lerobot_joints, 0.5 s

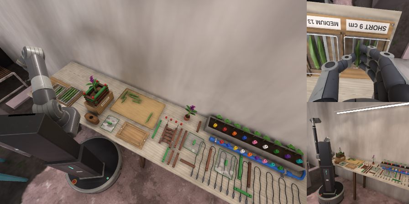R joints -17 66 33 72 -55 62 -20, 610 391 61, 0 0 -100, 50 87 0, 9, tips 0 -17 176, 30 12 178, 0 15 178, -30 16 178. Torso joints 835. Base. Camera -421 -517 1139, 57 -11 -81, -10 -99 6
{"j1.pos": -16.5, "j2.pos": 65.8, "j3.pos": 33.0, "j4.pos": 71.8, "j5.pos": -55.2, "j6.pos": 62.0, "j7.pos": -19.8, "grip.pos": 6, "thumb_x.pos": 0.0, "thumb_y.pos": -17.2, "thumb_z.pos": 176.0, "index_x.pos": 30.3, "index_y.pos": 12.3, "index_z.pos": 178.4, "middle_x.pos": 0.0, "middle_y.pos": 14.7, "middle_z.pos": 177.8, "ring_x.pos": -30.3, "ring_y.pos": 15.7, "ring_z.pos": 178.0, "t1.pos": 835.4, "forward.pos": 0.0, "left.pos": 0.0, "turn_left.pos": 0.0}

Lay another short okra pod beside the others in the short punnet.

{"j1.pos": -16.6, "j2.pos": 66.4, "j3.pos": 32.8, "j4.pos": 71.6, "j5.pos": -55.2, "j6.pos": 61.6, "j7.pos": -19.8, "grip.pos": 0, "thumb_x.pos": 0.0, "thumb_y.pos": -10.9, "thumb_z.pos": 173.8, "index_x.pos": 30.3, "index_y.pos": 9.1, "index_z.pos": 177.0, "middle_x.pos": 0.0, "middle_y.pos": 12.3, "middle_z.pos": 176.8, "ring_x.pos": -30.3, "ring_y.pos": 12.4, "ring_z.pos": 176.8, "t1.pos": 835.4, "forward.pos": 0.0, "left.pos": 0.0, "turn_left.pos": 0.0}
